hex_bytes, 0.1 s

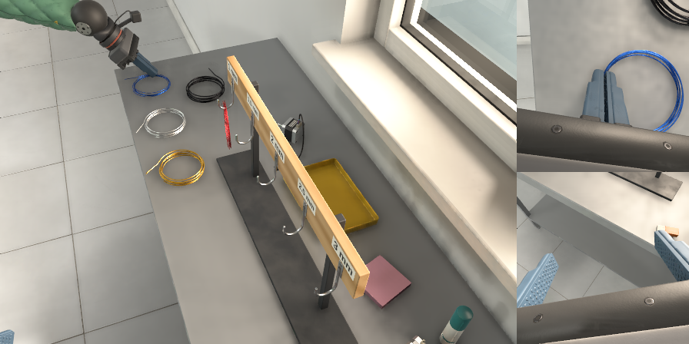R -256 533 220, 47 62 63, 87 -17 -47, 110. L -296 739 1110, 62 78 4, 6 0 -100, 1. Base. Camera 755, 0 72 70, 100 0 0

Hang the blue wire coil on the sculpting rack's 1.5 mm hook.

80080080080080080000083E80A7B6800800800F86800800800
